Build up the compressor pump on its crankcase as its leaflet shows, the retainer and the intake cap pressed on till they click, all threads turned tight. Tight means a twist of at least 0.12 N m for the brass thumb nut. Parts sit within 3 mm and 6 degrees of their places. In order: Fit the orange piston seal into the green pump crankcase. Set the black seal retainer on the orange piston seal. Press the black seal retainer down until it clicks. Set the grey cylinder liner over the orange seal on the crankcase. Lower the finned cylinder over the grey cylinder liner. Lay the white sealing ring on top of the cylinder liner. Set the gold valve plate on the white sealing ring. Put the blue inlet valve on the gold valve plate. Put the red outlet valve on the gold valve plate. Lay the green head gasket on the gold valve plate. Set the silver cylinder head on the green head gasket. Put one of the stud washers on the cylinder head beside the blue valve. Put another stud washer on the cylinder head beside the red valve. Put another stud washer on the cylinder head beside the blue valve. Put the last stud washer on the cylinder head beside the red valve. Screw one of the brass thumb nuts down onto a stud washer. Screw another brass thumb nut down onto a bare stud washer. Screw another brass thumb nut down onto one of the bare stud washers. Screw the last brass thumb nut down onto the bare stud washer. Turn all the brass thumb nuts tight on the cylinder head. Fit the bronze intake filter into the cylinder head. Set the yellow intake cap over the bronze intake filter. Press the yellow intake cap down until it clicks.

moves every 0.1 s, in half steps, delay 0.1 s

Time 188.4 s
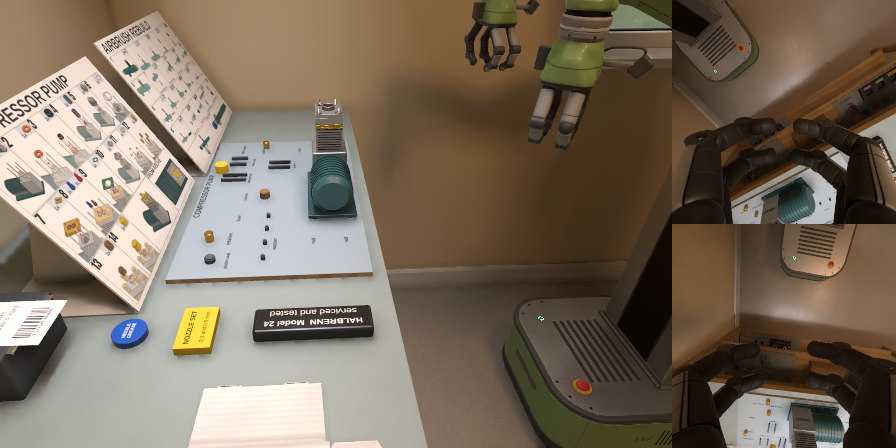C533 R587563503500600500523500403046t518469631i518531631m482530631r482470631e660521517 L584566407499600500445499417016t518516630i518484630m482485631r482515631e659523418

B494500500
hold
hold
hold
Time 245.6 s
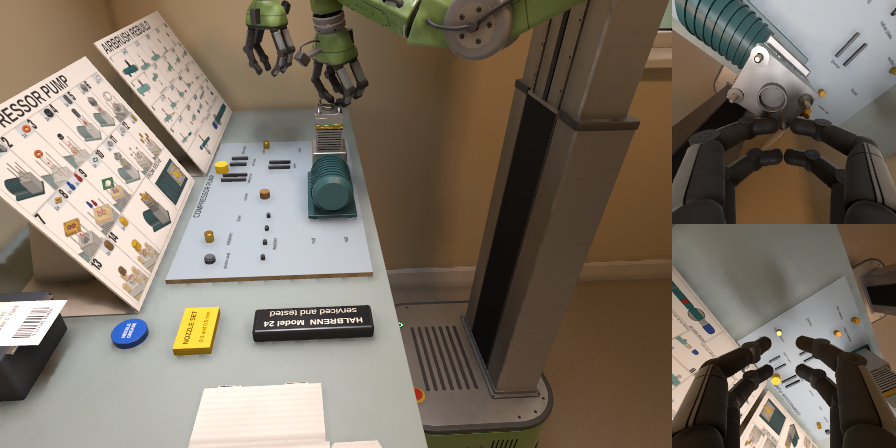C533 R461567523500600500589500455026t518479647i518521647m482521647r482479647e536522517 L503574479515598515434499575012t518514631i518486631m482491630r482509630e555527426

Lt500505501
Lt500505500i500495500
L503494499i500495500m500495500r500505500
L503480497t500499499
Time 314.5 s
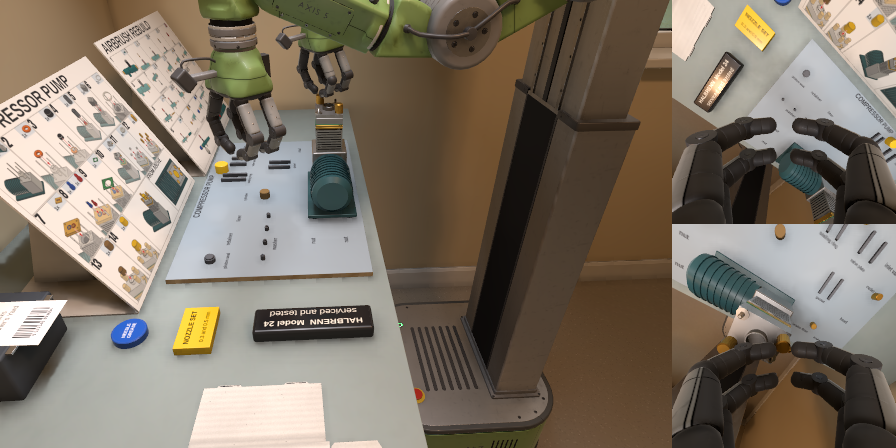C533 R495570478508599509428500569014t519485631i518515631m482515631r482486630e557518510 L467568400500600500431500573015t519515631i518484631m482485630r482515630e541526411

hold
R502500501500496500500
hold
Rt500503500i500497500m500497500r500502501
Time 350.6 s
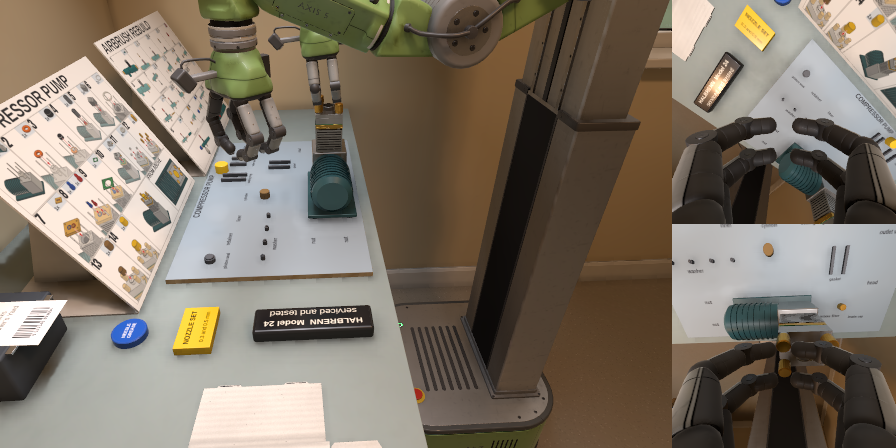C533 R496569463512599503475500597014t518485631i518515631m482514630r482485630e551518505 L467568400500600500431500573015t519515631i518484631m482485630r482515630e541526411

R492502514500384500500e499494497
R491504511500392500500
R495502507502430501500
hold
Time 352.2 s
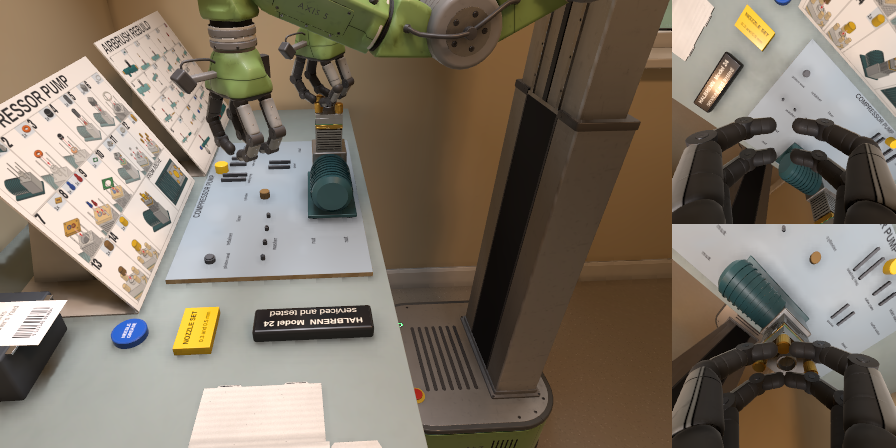C533 R495570465509599508432500573010t518487630i518513631m482507631r482494631e551518505 L467568400500600500431500573015t519515631i518484631m482485630r482515630e541526411

R509500489499606502500
R508500486500614500500t500505498i500492497m500495497r500505497e499520502
R504500484500616500500t500506498i500491496m500495497r500506497e499512502
R500500485500618500500t500506497i500490495m500494496r500506496
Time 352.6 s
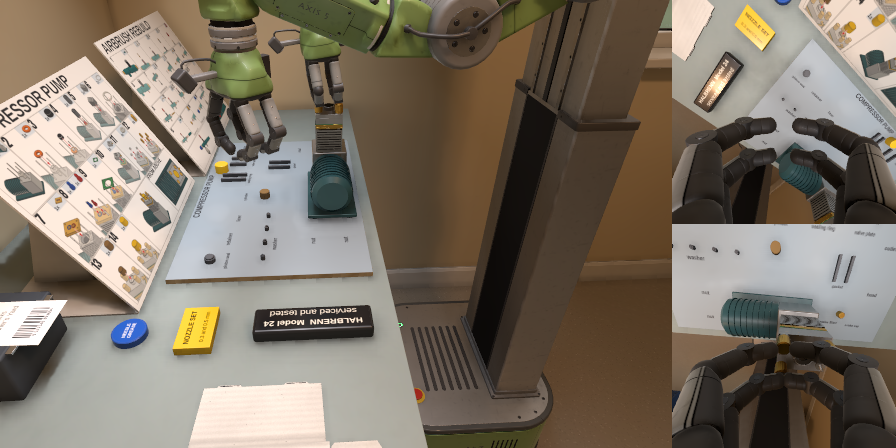C533 R496569461512599499504500600010t518488631i518514631m482506630r482494630e551522505 L467568400500600500431500573015t519515631i518484631m482485630r482515630e541526411

R497500486500618500500t500506497i500489495m500493496r500507496
R495500487500616500500
R492500488500616500500
R489502491500618500500
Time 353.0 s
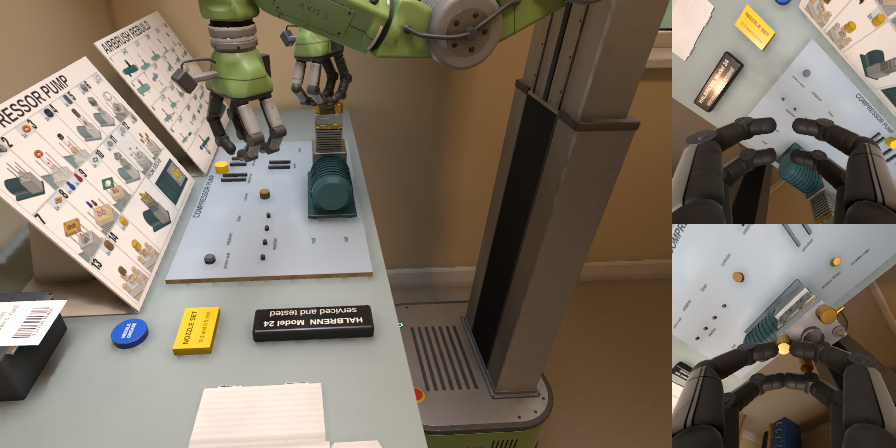C533 R494569458508599491577500564010t518488631i518513631m482506630r482494630e551529505 L467568400500600500431500573015t519515631i518484631m482485630r482515630e541526411

R488502493500618500500
R486502496500618500500
R486502498500616500500
R486502503500616500500
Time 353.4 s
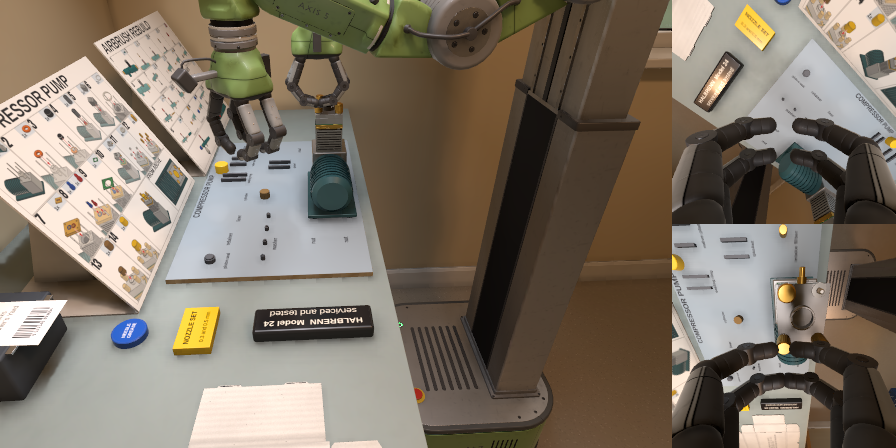C533 R491569457498599488599500484010t518488631i518513631m482506630r482494630e551536505 L467568400500600500431500573015t519515631i518484631m482485630r482515630e541526411

R487502505499616502500
R487502510499618502500
R491502511500618500500
R492502514500616500500e499498497
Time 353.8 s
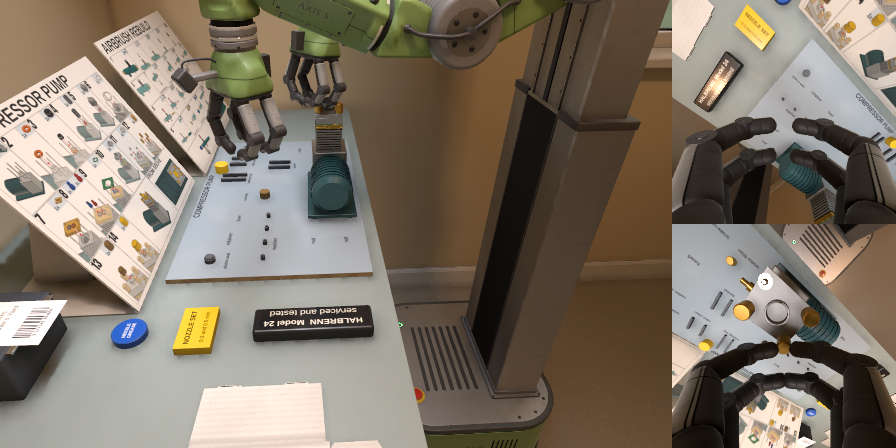C533 R488569459490599493554500416010t518487631i518513631m482506630r482494630e551540504 L468568400500600500431500573015t519515631i518484631m482485630r482515630e541526411

R496502516500616500500
R499502517500618500500
R502502516500618500500
R506502516502618501500
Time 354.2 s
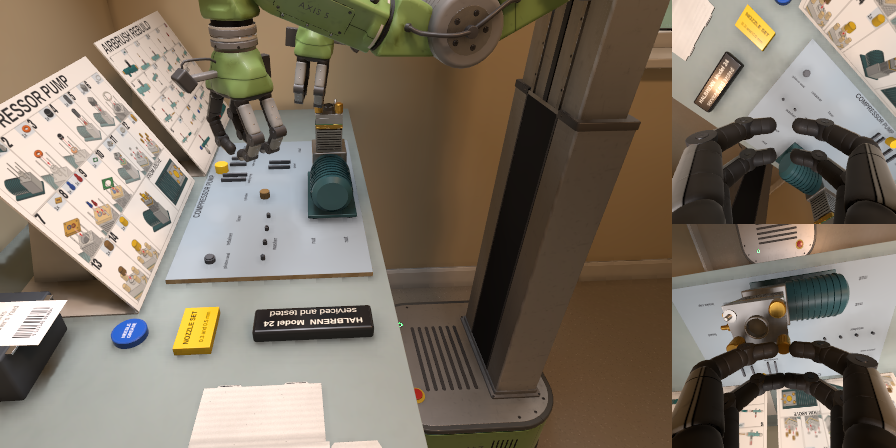C533 R487570463489599503473500404010t518487631i518513631m482506630r482494630e550540503 L467568400500600500431500573015t519515631i518484631m482485630r482515630e541526411

R509502515502616501500
R512502514500616500500
R514502512500616500500
R516502509502618501500
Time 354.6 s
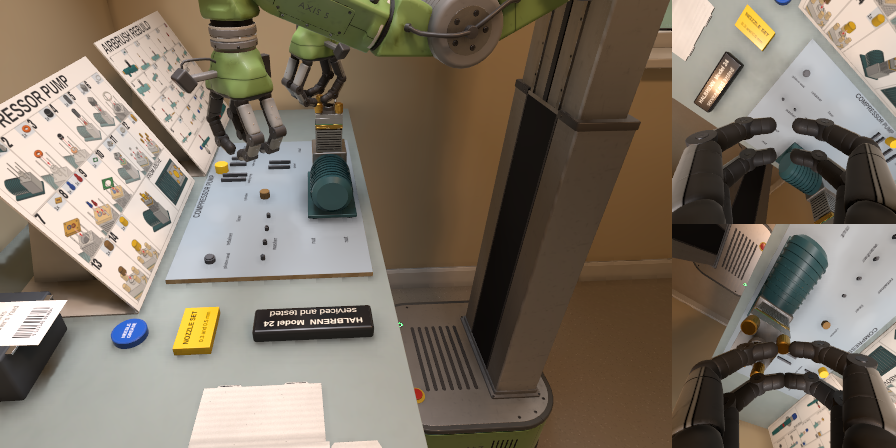C533 R489570466495599510411500455010t518487631i518513631m482506630r482494630e550534503 L467568400500600500431500573015t519515631i518484631m482485630r482515630e541526411

R517502505502610501500
R512502503500570500500
R506502502500528500500
hold
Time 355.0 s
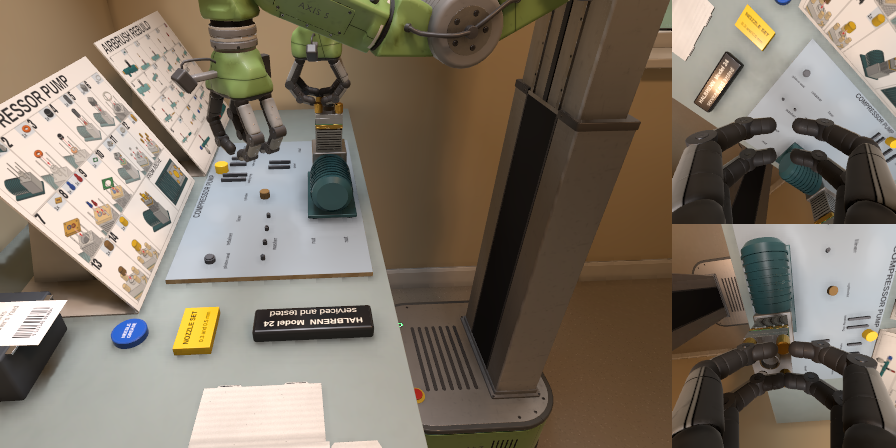C533 R492570466501599512400500507010t518487631i518513631m482506630r482494630e550530503 L467568400500600500431500573015t519515631i518484631m482485630r482515630e541526411

hold
R501500503t500505497i500492495m500495497r500505497
R501498503t500502499i500497499m500498499r500502499
R501496503502496501500t500499500i500501500m500501500r500499500
R499494502500486500500t500498500
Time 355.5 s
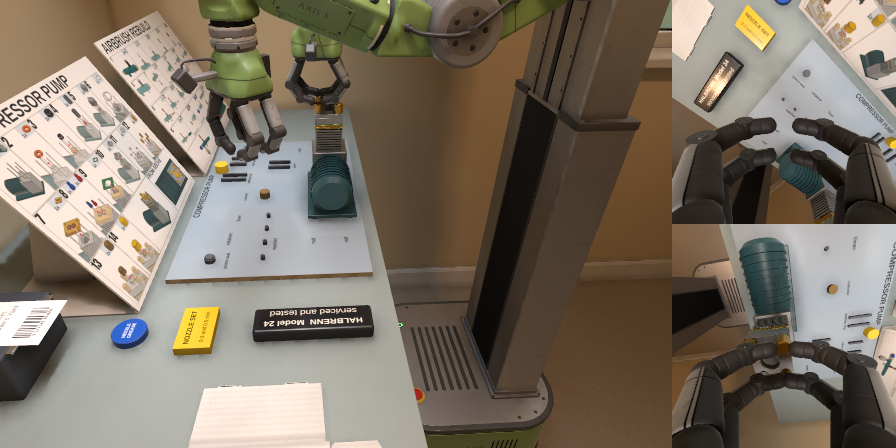C533 R492570466501599512400500506010t518487631i518513631m482506630r482494630e550530503 L467568400500600500431500573015t519515631i518484631m482485630r482515630e541526411

R495496502500448500500t500498500i500503500m500502500r500498500
R489498500500408500500t500497500i500504500m500506500r500494500
R489498495500388500500t500499499i500501499m500507500r500493500
R489498491500386500500
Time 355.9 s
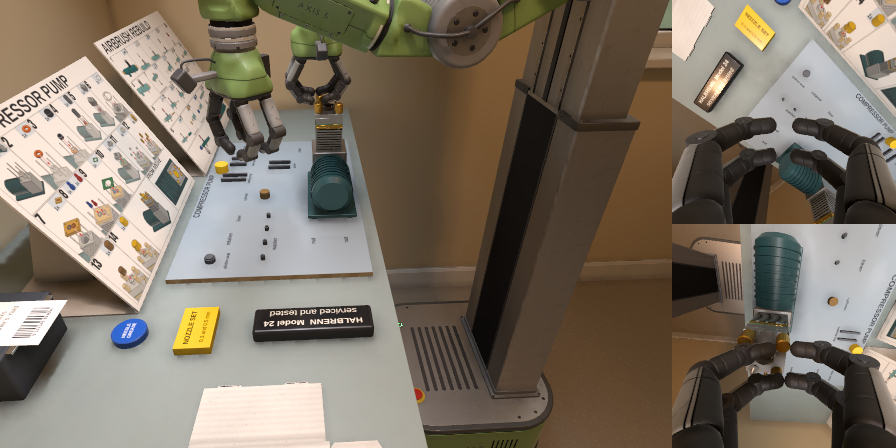C533 R490569466496599511408500462016t518484631i518516631m482510630r482490630e551530504 L467568400500600500431500573015t519515631i518484631m482485630r482515630e541526411

R489498489500386500500t500501500m500503501r500497501
R492498488500384500500t500501500
R496500488500384500500
R499500487500386500500
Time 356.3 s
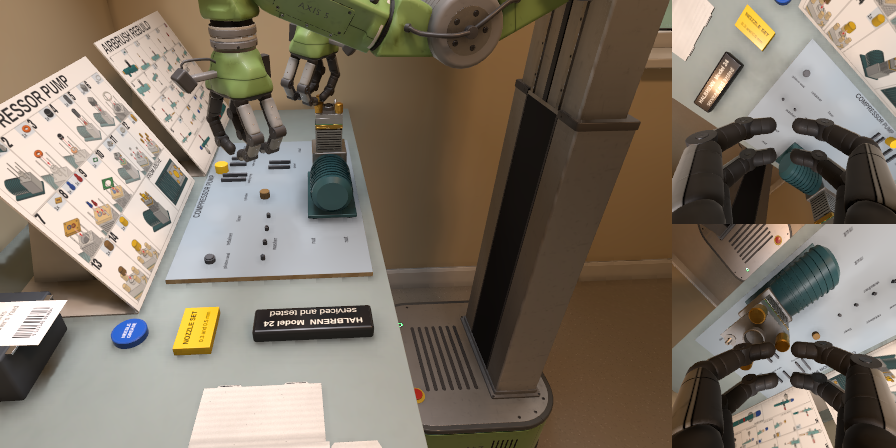C533 R487569463489599505466500406014t518485631i518515630m482514631r482486631e553530506 L467568400500600500431500573015t519515631i518484631m482485630r482515630e541526411

R502498486500386500500
R506500485500384500500
R508500486500384500500
R512500488498386499500
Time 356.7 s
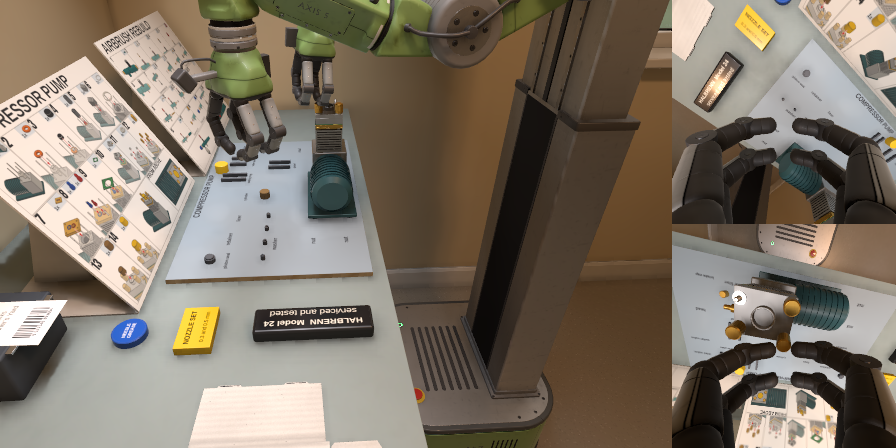C533 R487569460489599495547501412014t518485631i518515630m482514631r482486631e554528507 L467568400500600500431500573015t519515631i518484631m482485630r482515630e541526411

R515498491498386499500
R516498494500384500500
R517498496500384500500
R520500500500384500500
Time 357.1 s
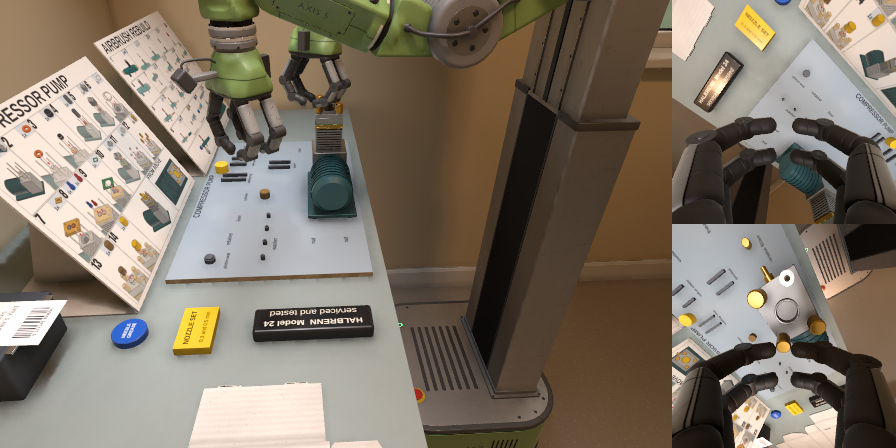C533 R490569457497599488597500475014t518485631i518515630m482514631r482486631e554524507 L467568400500600500431500573015t519515631i518484631m482485630r482515630e541526411

R518500503500384500500
R517498505500384500500
R516498509500384500500e492486494
R514500512500384500500e492496494
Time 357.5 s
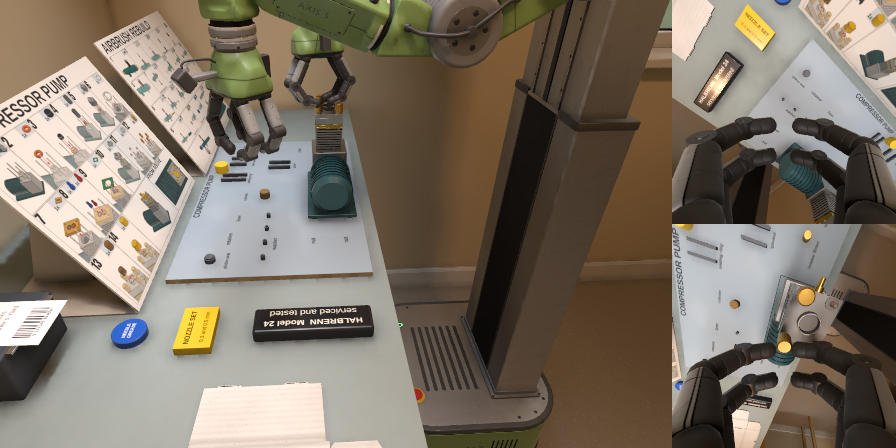C533 R494569458507599490584500555014t518485631i518515630m482514631r482486631e553520506 L467568400500600500431500573015t519515631i518484631m482485630r482515630e541526411

R511500515500384500500e492494494 Le498502499
R508498516500384500500e492490494 Le498504499
R506498516500384500500
R502498516500384500500e494496493
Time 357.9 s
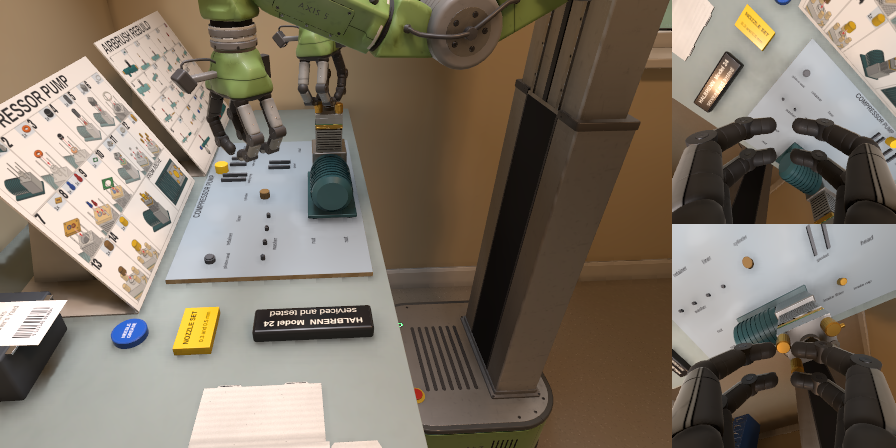C533 R496569461512599498516500599014t518485631i518515630m482514631r482486631e551518505 L467568400500600500431500573015t519515631i518484631m482485630r482515630e541527411

R499500517500384500500e496502494
R496502516500384500500e497498497
R492502514500384500500e501490498
R491504511500392500500e503496499
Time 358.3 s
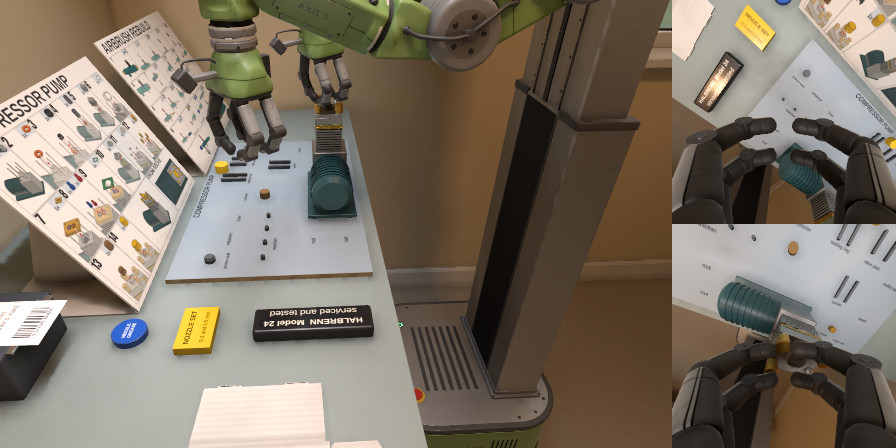C533 R495569464509599508437500578014t518485631i518515630m482514631r482486631e551517505 L467568400500600500431500573015t519515631i518484631m482485630r482515630e541527411

R494504508500430500500
hold
R502500501500496500500
hold
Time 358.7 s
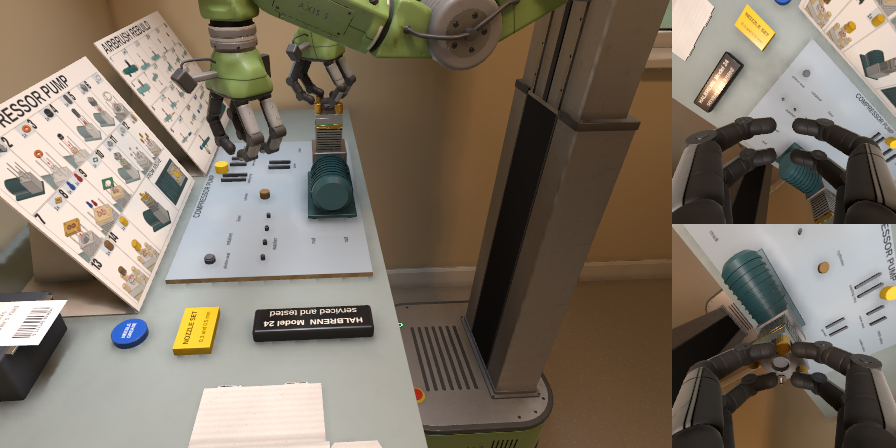C533 R493570466505599511411500546014t518485631i518515630m482514631r482486631e552517505 L467568400500600500431500573015t519515631i518484631m482485630r482515630e541527411

Rt500503500i500497500m500497500r500503500
R504498502500502500500t500505500i500495500m500495500r500505500
R504498502500504500500t500502500m500495500r500505500
R502500501500508500500t500499500i500501500m500495500r500505500
R504500502500510500500i500500499m500495500r500505500
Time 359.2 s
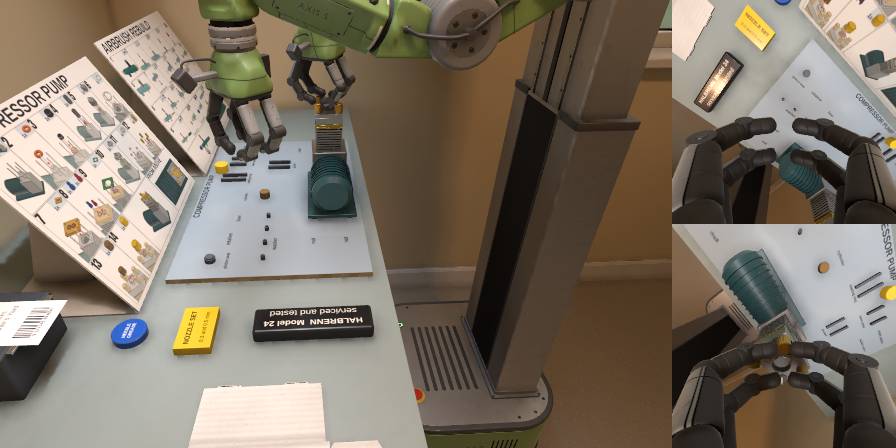C533 R494570466506599511412500548010t518487631i518513631m482510631r482490631e552517505 L467568400500600500431500573015t519515631i518484631m482485630r482515630e541527411

R504500502500516500500m500495500r500505500
R504500500500524500500t500502499i500496499m500498499r500502499
R506500496500540500500t500505497i500493497m500496496r500504496
R509498495500560500500t500505498m500496496
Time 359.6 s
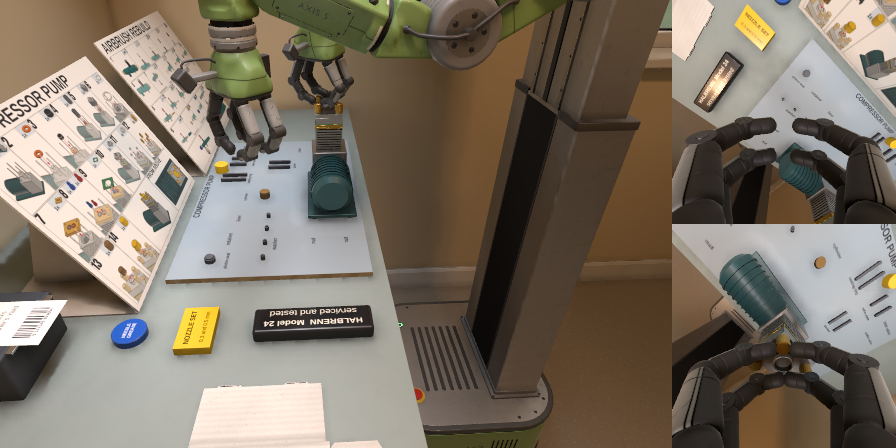C533 R494570465507599510420500560011t518486631i518513630m482507631r482493631e551518505 L467568400500600500431500573015t519515631i518484631m482485630r482515630e541527411

R510500491500586500500i500493497m500496497r500504497 Le500494500
R509500489500606500500i500492497m500496498r500504498e497520501
R508500486500614500500t500505498i500491496m500495498r500505498e499514502
R504500484500616500500t500506497m500494497r500506497e501516503 Le498500499
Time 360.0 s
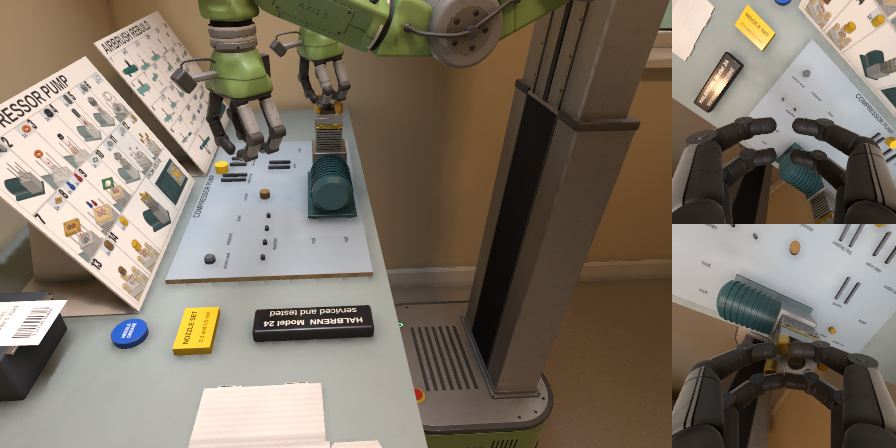C533 R496570463512599503472500596010t518487631i518513631m482506629r482494629e551521505 L468568400500600500431500573015t519515631i518484631m482485630r482515630e541526411

R501502483500616500500i500490495
R498502484500618500500
R493502486500616500500
R490502487500616500500
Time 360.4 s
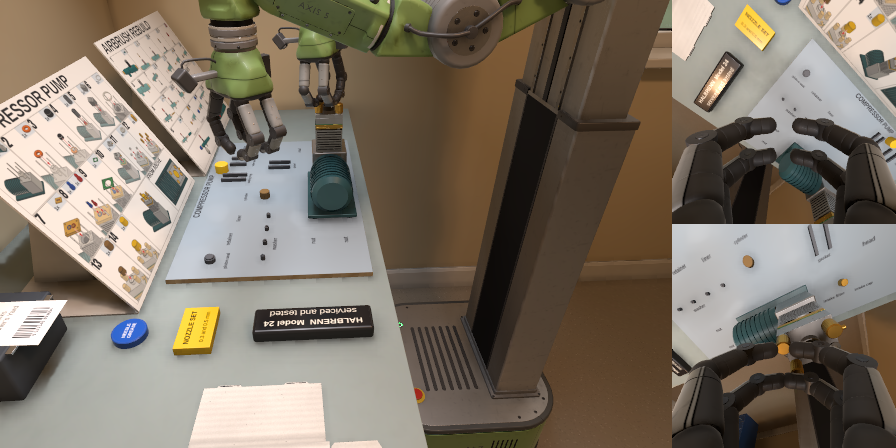C533 R495570459510599494553500585010t518487631i518513631m482506630r482494629e551528505 L467568400500600500431500573015t519515631i518484631m482485630r482515630e541526411

R489502491500618500500
R486502492500618500500
R484502496500616500500
R485502500499616502500
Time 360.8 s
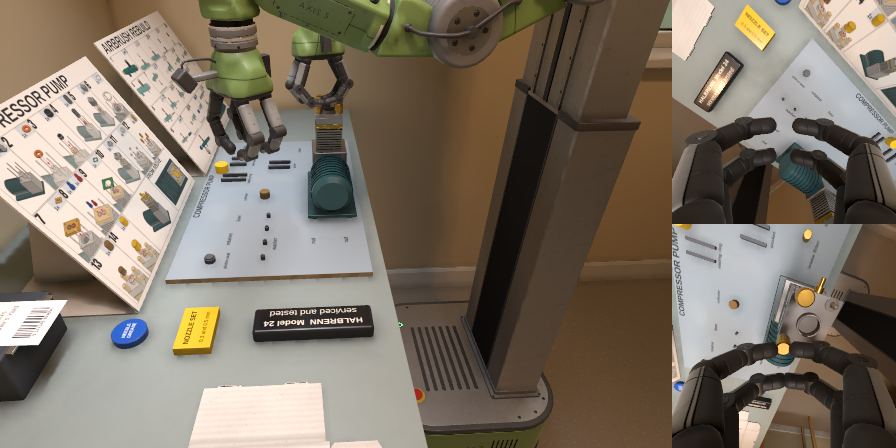C533 R492570457502599488599500516010t518487631i518513631m482506630r482494629e551535505 L467568400500600500431500573015t519515631i518484631m482485630r482515630e541526411

R483502504499616502500
R484502506500616500500
R487502510500616500500
R488502512500616500500
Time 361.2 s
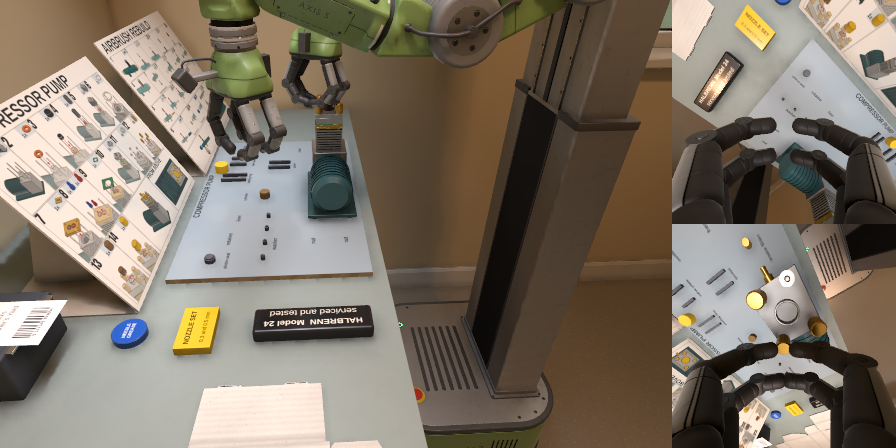C533 R489570458493599491578500438010t518487631i518513631m482506630r482494629e551540504 L468568400500600500431500573015t519515631i518484631m482485630r482515630e541526411

R492502514500616500500e499502497
R495502517499616502500e504488500 Le500500500
R499502519501618503500
R501502518502618501500
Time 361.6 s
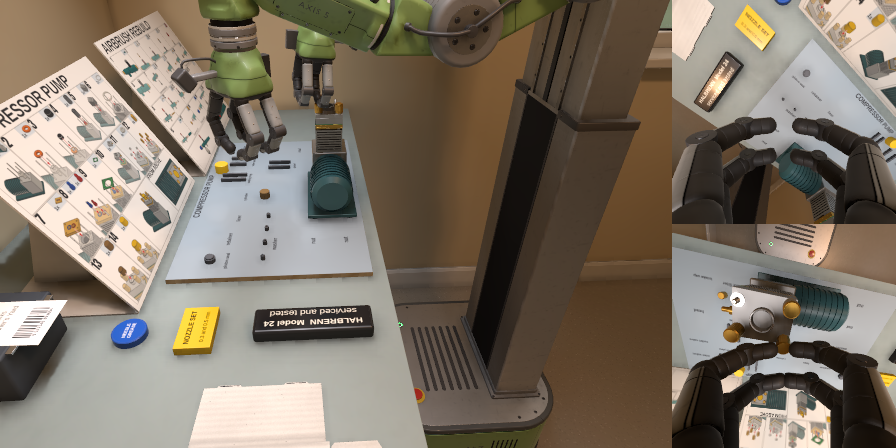C533 R487570461488599499506500400010t518487631i518513631m482506630r482494629e551539504 L467568400500600500431500573015t519515631i518484631m482485630r482515630e541526411

R506502518500616500500
R508502516499616502500
R512502514500618500500
R514502512500618500500
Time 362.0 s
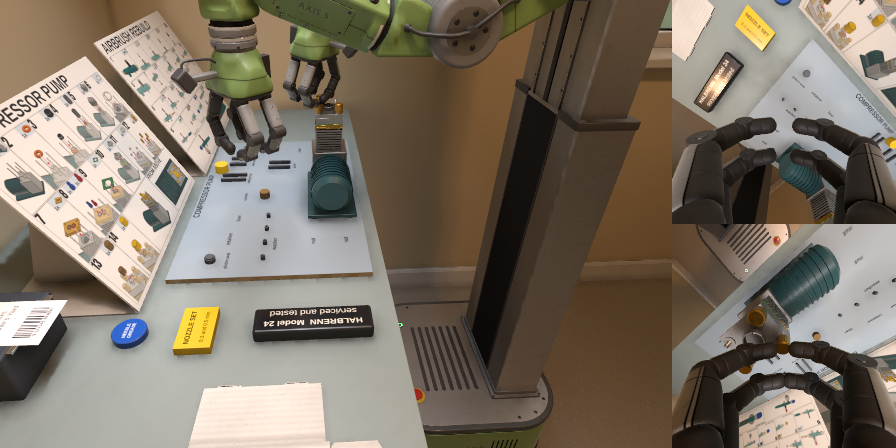C533 R488570465491599508430500429010t518487631i518512631m482506630r482494629e550536503 L467568400500600500431500573015t519515631i518484631m482485630r482515630e541526411

R516502509502616501500
R517502507502608501500
R512502503500570500500
R506502502500528500500
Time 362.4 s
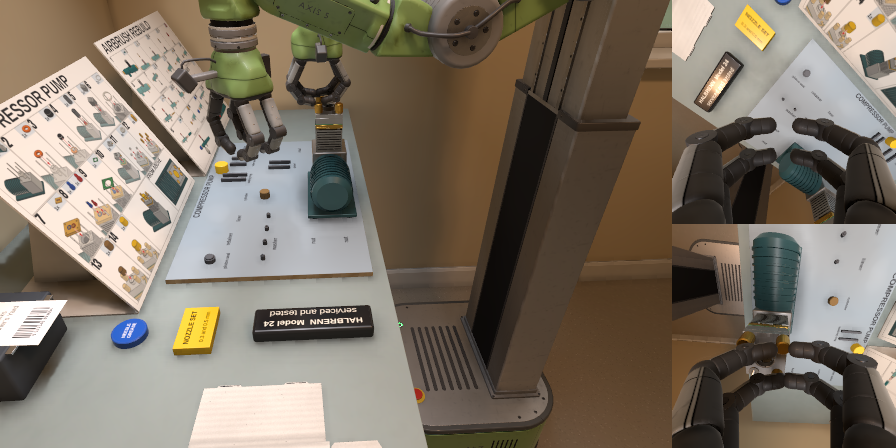C533 R491570466500599512400500500010t518487631i518512631m482506630r482494629e550531503 L467568400500600500431500573015t519515631i518484631m482485630r482515630e541526411

hold
hold
R501500503t500505498i500492496m500495497r500505497
R501498503t500502499i500497499m500498499r500502499
R501496503500496500500t500499500i500501500m500501500r500499500e500492500
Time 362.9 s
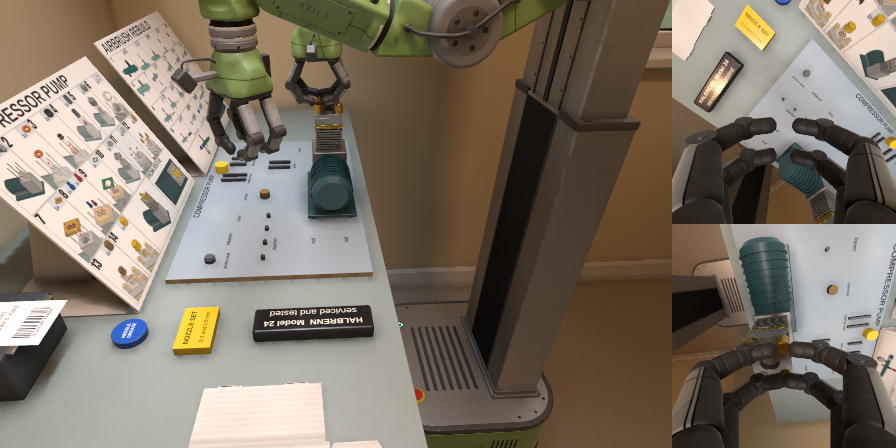C533 R492570466501599512400500505010t518487631i518512631m482506630r482494629e550530503 L467568400500600500431500573015t519515631i518484631m482485630r482515630e541526411

R501496503500486500500t500498500
R496496500500448500500t500497500i500503500m500502500r500498500
R490498498500410500500t500497500i500504500m500505500r500495500
R487498495500390500500t500500499i500501500m500507501r500494501
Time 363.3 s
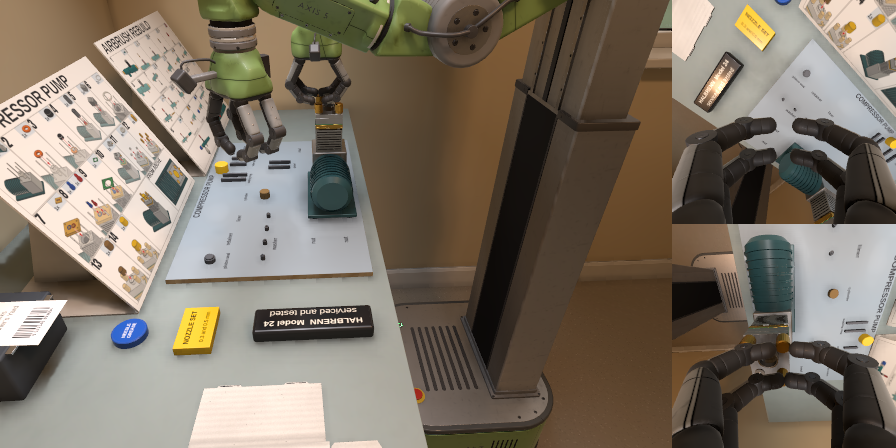C533 R490569466498599512402500481014t518484631i518514631m482508630r482492630e551529504 L467568400500600500431500573015t519515631i518484631m482485630r482515630e541526411

R488498493500384500500t500501500r500494501
R491498490499384502500
R492498488499384502500t500501500
R495500487500386500500m500501500
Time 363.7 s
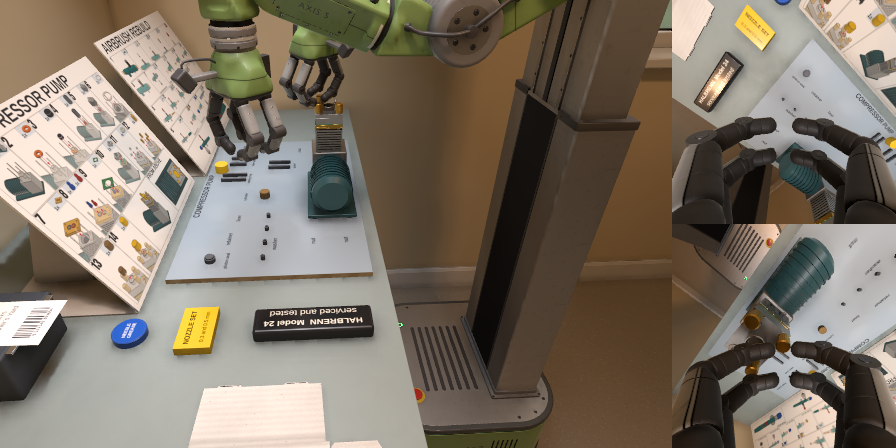C533 R488569464489599506448500414014t518485631i518515631m482514631r482486631e553530505 L467568400500600500431500573015t519515631i518484631m482485630r482515630e541526411

R497498486500386500500
R504500486500386500500
R506500485500386500500
R510500487500384500500
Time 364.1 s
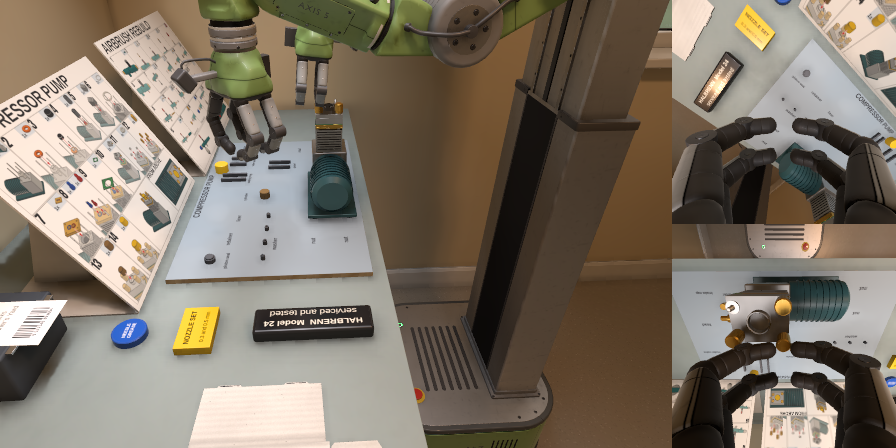C533 R487569460488599497528500404013t518485630i518514631m482515631r482485631e554528507 L467568400500600500431500573015t519515631i518484631m482485630r482515630e541526411

R512498488500384500500
R515498491500384500500
R516500492500384500500
R517500496500384500500
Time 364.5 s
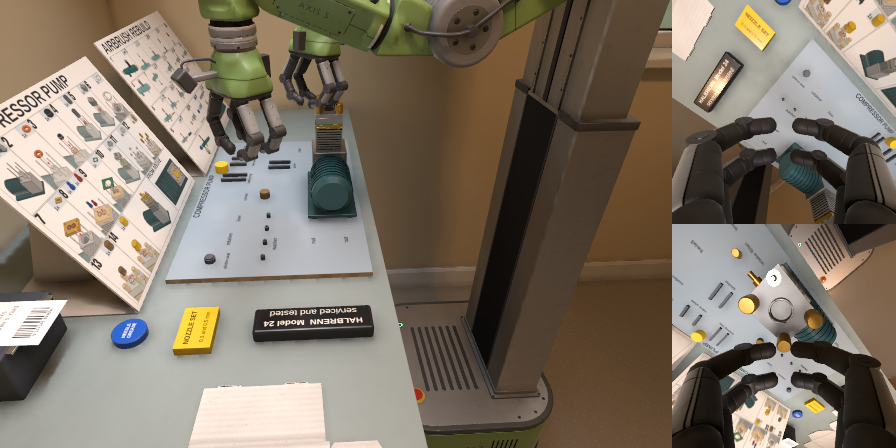C533 R489569458495599489590500456013t518485630i518514631m482515631r482485631e554525507 L467568400500600500431500573015t519515631i518484631m482485630r482515630e541526411

R518498499500386500500
R520498504500386500500
R519498506500384500500
R515500511500384500500e492486494
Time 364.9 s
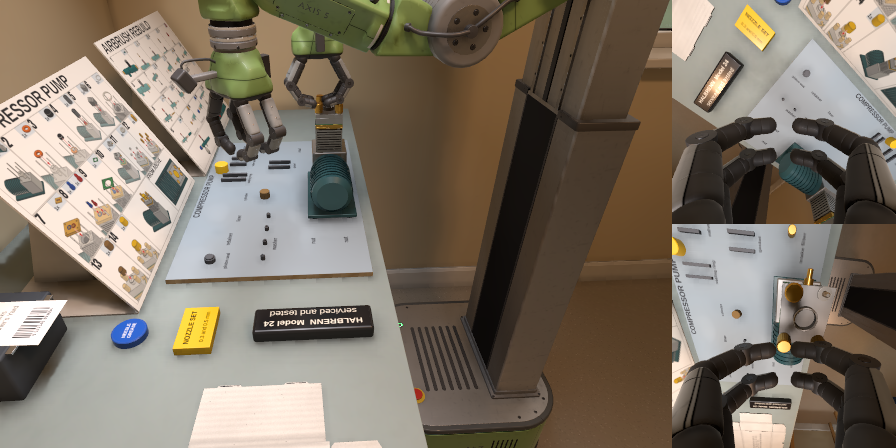C533 R493569458504599489593500537013t518485630i518514631m482515631r482485631e553520507 L467568400500600500431500573015t519515631i518484631m482485630r482515630e541526411

R514500512500384500500e490492494
R509498515500384500500
R509498515500384500500e492490492
R506500518500384500500e492498492
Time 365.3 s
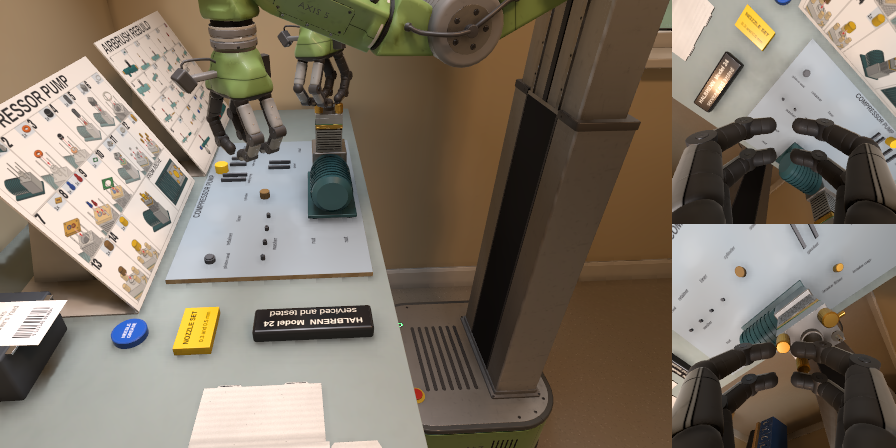C533 R495569460511599496535500594013t518485630i518514631m482515631r482485631e552518506 L467568400500600500431500573015t519515631i518484631m482485630r482515630e541526411

R504500517500384500500e494500493
R498498516500384500500e496496494
R496502516500384500500e497490497 Le498502499
R492504514500384500500e501494498
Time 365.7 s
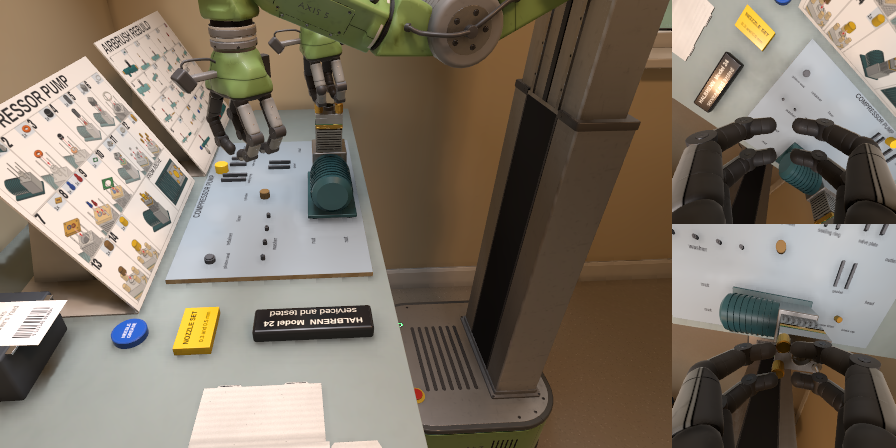C533 R495569464511599505455500589013t518485630i518514631m482515631r482485631e551517505 L467568400500600500431500573015t519515631i518484631m482485630r482515630e541526411

R491504511500392500500e503494499 Le498504499
R495502507500430500500
R498500504500472500500
hold
